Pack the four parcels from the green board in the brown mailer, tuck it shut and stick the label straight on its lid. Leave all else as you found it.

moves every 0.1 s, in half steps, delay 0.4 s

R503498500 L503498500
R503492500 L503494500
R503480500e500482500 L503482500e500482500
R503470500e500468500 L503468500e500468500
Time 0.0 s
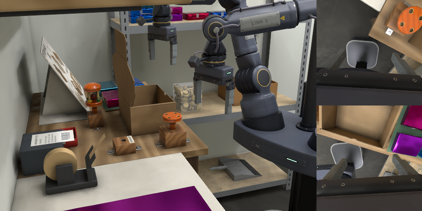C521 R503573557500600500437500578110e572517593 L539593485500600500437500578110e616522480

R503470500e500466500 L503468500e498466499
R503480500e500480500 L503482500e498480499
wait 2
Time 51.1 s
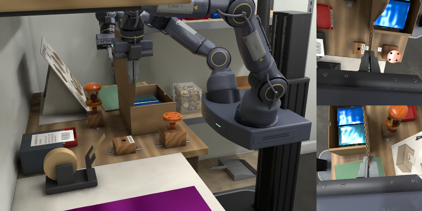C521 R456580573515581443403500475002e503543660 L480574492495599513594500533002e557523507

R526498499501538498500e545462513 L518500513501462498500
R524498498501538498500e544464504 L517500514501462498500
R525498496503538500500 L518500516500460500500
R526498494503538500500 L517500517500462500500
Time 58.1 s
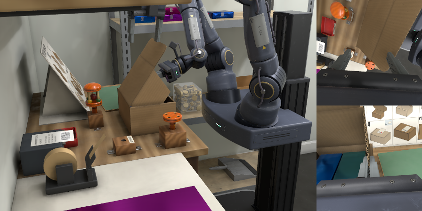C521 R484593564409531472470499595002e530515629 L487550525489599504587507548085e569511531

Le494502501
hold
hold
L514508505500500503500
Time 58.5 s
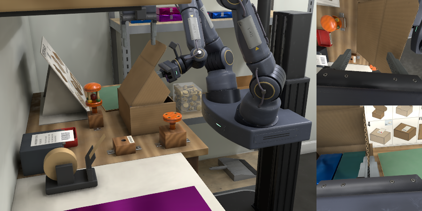C521 R484593564409531472470499595002e530515629 L483553530499600500595500531085e560514535

L526518509
L533526512
L533532512
L530540509
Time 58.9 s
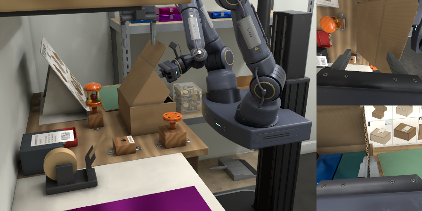C521 R484593564409531472470499595002e530515629 L483553531500600500596500529085e559514535

L526546509
L516550504
L508550503
L500548500
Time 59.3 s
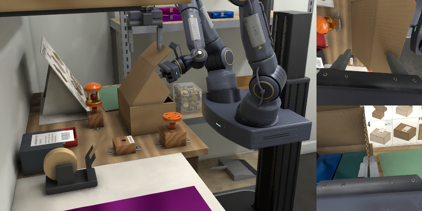C521 R484594564409530472470499595002e530515629 L489559533499600500596501529084e567511534

L491544499
L485538497
L484534496499500502477
L488528496497500508500
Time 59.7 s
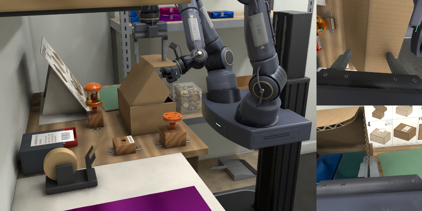C521 R485594564409530472470499595002e530515629 L492569533499600500596501529084e571510532

L494522498497500515500
L500512500496500512500
R502500501500502500520 L504504501
R502500501
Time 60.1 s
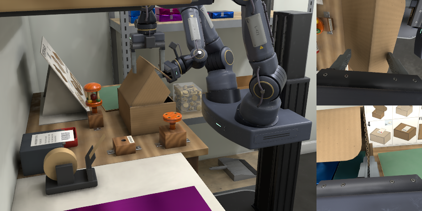C521 R484593564409530472470499595002e530515629 L490577533500600500596500529085e568511533

hold
hold
hold
hold
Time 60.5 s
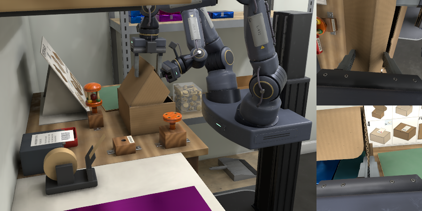C521 R484593564409531472471499596002e530515629 L489580533493600498596507528065e571510532

R508496503
R532488511
R557480517500498500500
R563478518507492497500
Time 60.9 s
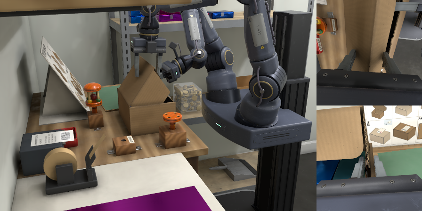C521 R484594564409531473471499596022e530515629 L489580533493600498596508528064e571510532

R556478518515488493540
R540476516521482488540 L508504503498500506500
R525472516524480483540 L511508505496500512500
R513468517524478483540 L514514505494500518500
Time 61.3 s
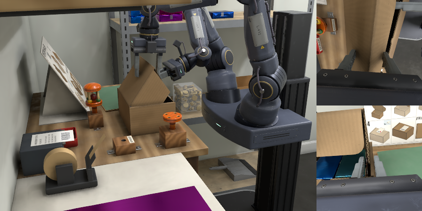C521 R490591565409531472470499596022e533513631 L489580533493600498596507528064e571510532

R502464514524476483540 L515520503492500524500
R491464513524476483540 L516524504492500529500
R482466512523474482540 L516526504491500530500e555494488
R473468510518472481531 L515528503491500530500
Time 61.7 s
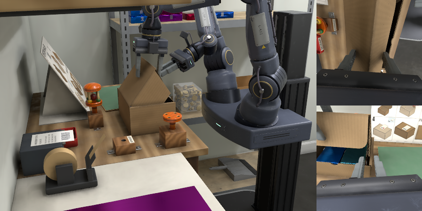C521 R499586569416543467459489590026e545509647 L490581533488599496595512528063e574509531

R469472509516472482500 L513526502492500529500
R463478507516470482500 L510522503492500524500
R461484506514468483500 L509518501494500518500
R456490506511466485500 L506514502498500513500
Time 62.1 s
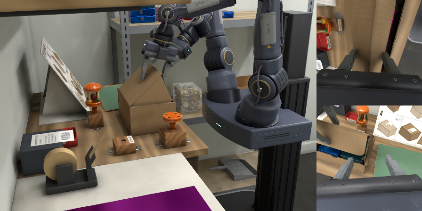C521 R497579572429559462441481579084e558510662 L493586534469595490591533527063e585507528

R456496503508466486500 L504510501499500509500
R456498500505464486500
R456500500502464487500
R456500500501464488500
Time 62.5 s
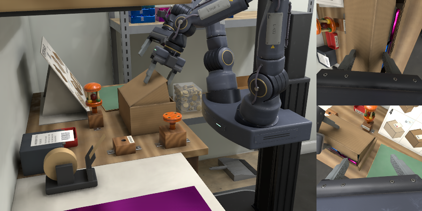C521 R489574574447572455423482562100e560511664 L495591534452586485583550525063e592507526

R457502501501462491500
R460504501500462493500
R461504499497464493500
R461504499496464495500
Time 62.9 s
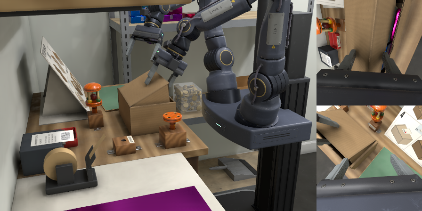C521 R479574574468579447409490540100e552511660 L495592535448584485581554524063e593507525

R462506502498464496500 L502500501
R462506502498462496500
R463506500498464496500
R464506501500466497500
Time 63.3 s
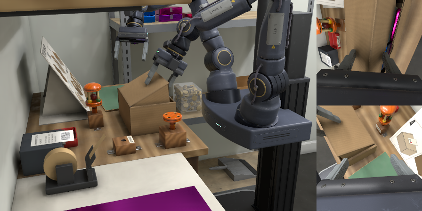C521 R469574575489580441401496513100e537514656 L495592535448584485581554524063e593507525

R472506502500472500500
R484504501500484500500
hold
hold
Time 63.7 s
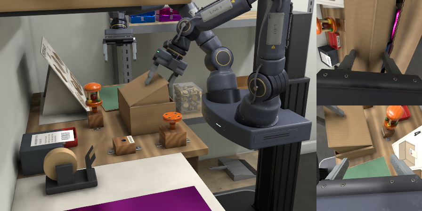C521 R461576575509579439401500485100e521522652 L495592535448584485581554524063e593507525

hold
L504500501505500486504
L510502503507500473513
L515502503510500465500
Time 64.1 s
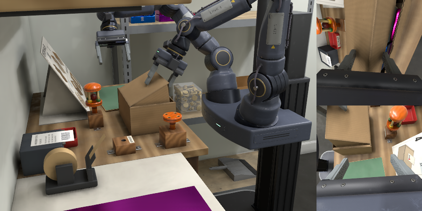C521 R456577575518579441404500471100e514527649 L495592535448584485581554524063e593507525

L518502503511500464521
L516498504513500465500
L517496507513500465510
L521500508510500465500
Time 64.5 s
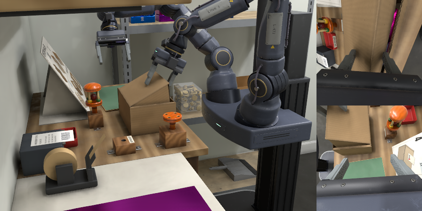C521 R456577575518579441404500472100e514527649 L496592535454588486584548525063e591507526

L520506507511502468504
L518514506508500476500
L515520503505500486500
L513524502
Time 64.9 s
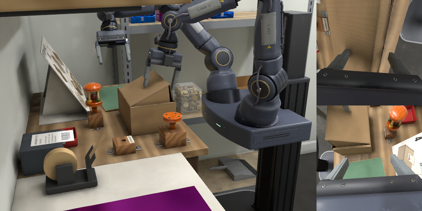C521 R456577575518579441404500472100e514527649 L499592536481598495594519529096e583507528

L509524501500500497500
L507522500
L504518501
L503514500
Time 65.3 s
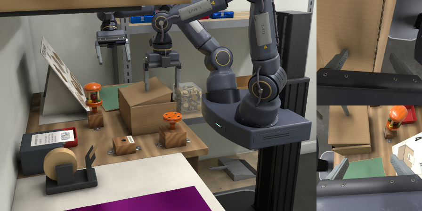C521 R456577575518579441404500472100e514527649 L502593537497600500596503529100e577508530

L503512500
hold
hold
L497476493500500503500e510498500
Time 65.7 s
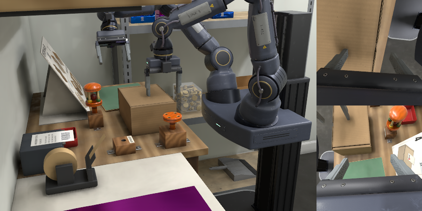C521 R456577575518579441404500472100e514527649 L503599537499600500596501529100e575509531

L488446482503502510460e524496490
L466438458503504520460
L446452434503506527460
L432468416501506530460
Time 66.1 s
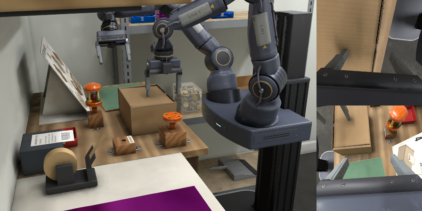C521 R456577575518579441404500472100e514527649 L503599537498600500596502529100e575509531

L430482410501504530463
L430492410502504531500
L430496410502504531500
L432500414501504530500
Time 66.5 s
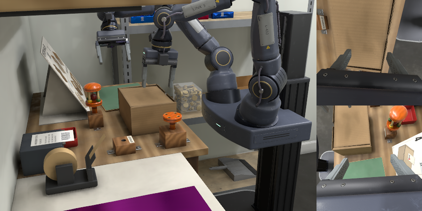C521 R456577575518579441404500472100e514527649 L495589529485599502595514526077e580508527

L432502414501504530500
L428506411501506533500
L428510411503506534500
L432512414501504533500e456536451
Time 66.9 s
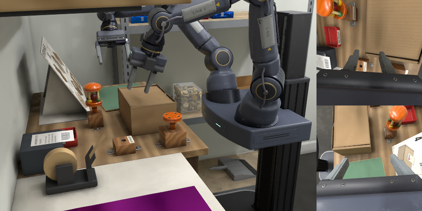C521 R456577575518579441404500472100e514527649 L479586509464593504591534524041e575510521

L433514415501504533500e455542446
L432516416503506534500
L435514419504504532500
L448512433503504527500
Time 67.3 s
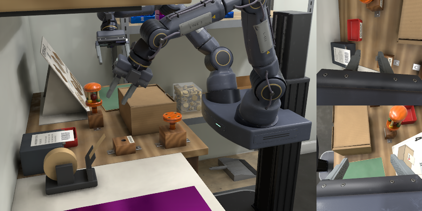C521 R456577575518579441404500472100e514527649 L464588490444583507582554521040e567516513

L460508449500502520500
L478504472501500513500
hold
hold
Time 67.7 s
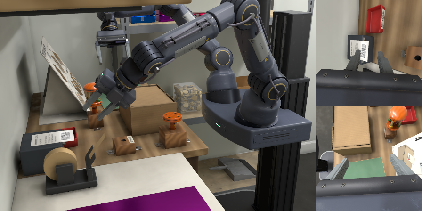C521 R456577575518579441404500472100e514527649 L451591474429569511570569519040e558526499

hold
hold
hold
L500498503
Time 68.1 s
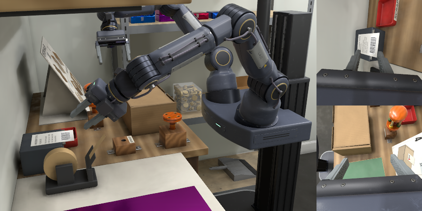C521 R456577575518579441404500472100e514527649 L443593464421560512561577519040e555532493

L499498504
hold
hold
hold
L486520502498502499500
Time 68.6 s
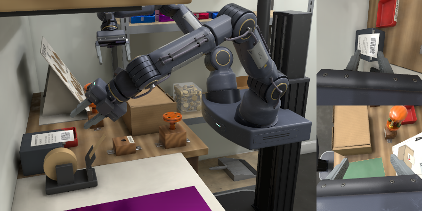C521 R456577575518579441404500472100e514527649 L443593465421560512561577519040e555532493

L469540505
L461544506
L464536506
L466528505
L468522507
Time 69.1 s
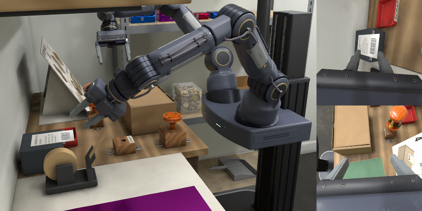C521 R457577575518579441404500472100e514527649 L442594465421560512561577518040e554534493

L479508505
L493492503
L503482502
L506478502
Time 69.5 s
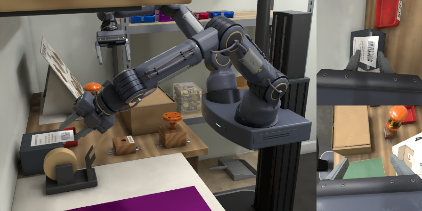C521 R456577575518579441404500472100e514527649 L433603466421561513562576518040e546541492

L506486502
hold
L502498501
L502498501499500502460
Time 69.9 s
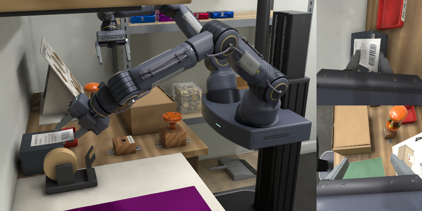C521 R456577575518579441404500472100e514527649 L431603467421561513562577518040e544543493

hold
hold
hold
hold
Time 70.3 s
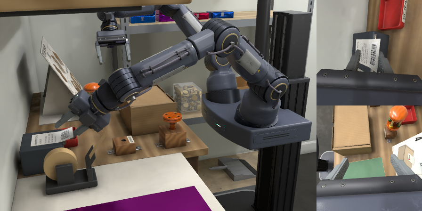C521 R456577575518579441404500472100e514527649 L431601467421560513562577518040e544542493

hold
hold
L500496500
hold
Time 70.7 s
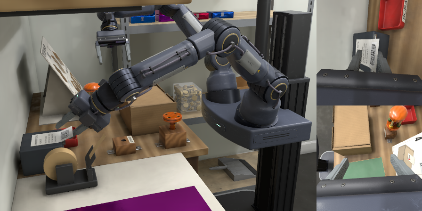C521 R456577575518579441404500472100e514527649 L431601467421560512561577518028e545542493

hold
hold
hold
hold
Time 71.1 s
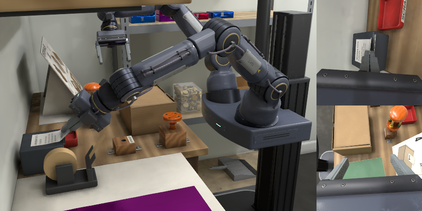C521 R456577575518579441404500472100e514527649 L431601467421560512561577518000e545542493

hold
L503496500
hold
hold
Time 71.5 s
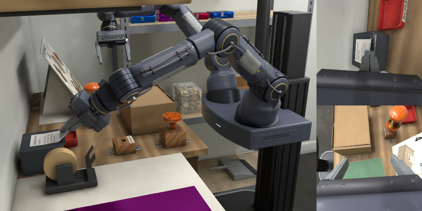C521 R456577575518579441404500472100e514527649 L431601467421560512561577518000e544542493

hold
L503468500
L503436500
L503418502e498480526
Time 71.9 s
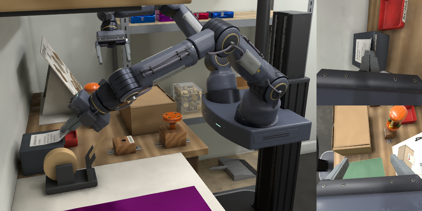C521 R456577575518579441404500472100e514527649 L431601467421560512561577518000e545542493

L502420504e497484525
L503414507500500497500
L511416513501500496500
L526424539503500492500
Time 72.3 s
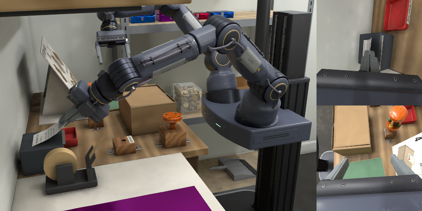C521 R456577575518579441404500472100e514527649 L431593466421560512561577518000e545540494

L545434564503500490500
L556446583503500490500
L560462588503500492500
L562472592503500492500
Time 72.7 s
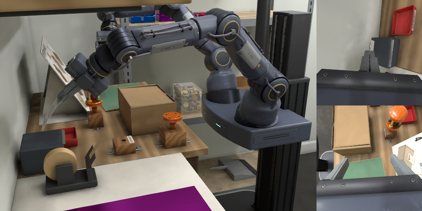C521 R456577575518579441404500472100e514527649 L433575468422562512563575518000e546535499

L563476594503500490500
L563482594503502490500
L564488593503502490500
L566494597503500490500
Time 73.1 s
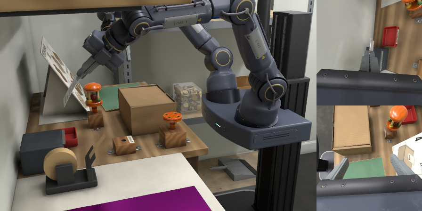C521 R456577575518579441404500472100e514527649 L444565486427566514568571520000e558522508

L565502594503500490500
R502498501 L564512593504500488500
L564520593504500488500
L562528592504502488500
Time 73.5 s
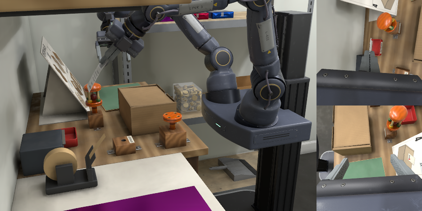C521 R456577575518579441404500472100e514527649 L458561506432571515573565521000e573513515

L558534587504502488500
L551532573504500491500
L537526554502500494500e514496508
L522514531
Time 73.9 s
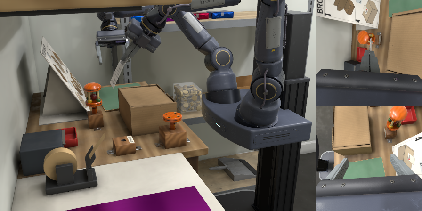C521 R456577575518579441404500472100e514527649 L472565526437576517578559523000e585509518

hold
L503500500501500498500
hold
hold
